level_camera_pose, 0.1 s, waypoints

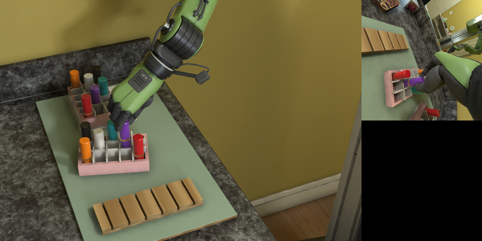R -118 705 909, -33 91 24, -64 -3 -77, 8, tips 15 29 125, 15 62 126, 7 44 68, -10 41 59. Base. Camera 814, 0 61 79, 100 0 0
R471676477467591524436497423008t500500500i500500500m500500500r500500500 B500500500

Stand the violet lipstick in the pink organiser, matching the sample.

R471680477466591524437497423000t500508498i501492498
